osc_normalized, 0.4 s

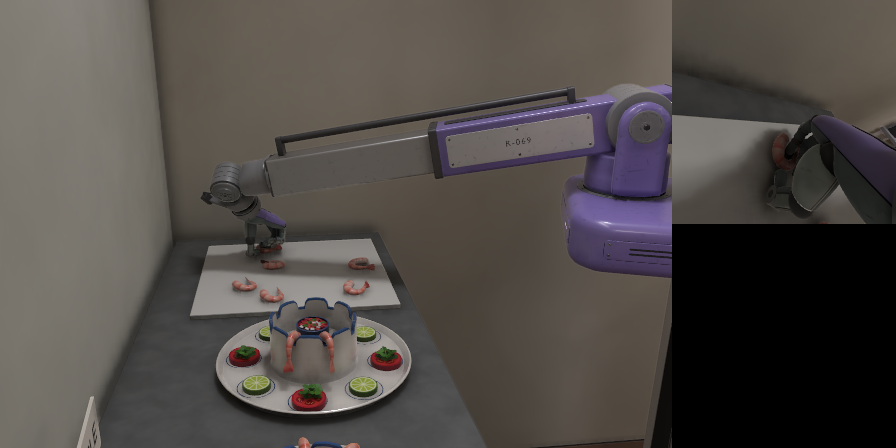R 798 -36 8, 0 0 -100, -35 -94 0, 9, tips 18 28 104, 18 68 105, 6 36 87, -9 32 78, -18 32 70. Base. Camera 244 1231 532, 27 -91 -31, -96 -28 -1

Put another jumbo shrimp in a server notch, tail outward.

[0.000, 0.000, 0.000, 0.000, 0.000, 0.000, 0.95, 0.000, 0.027, 0.004, 0.004, -0.028, -0.003, 0.000, 0.000, 0.000, 0.000, 0.000, 0.000, 0.000, 0.000, 0.000, 0.000, 0.000, 0.000]
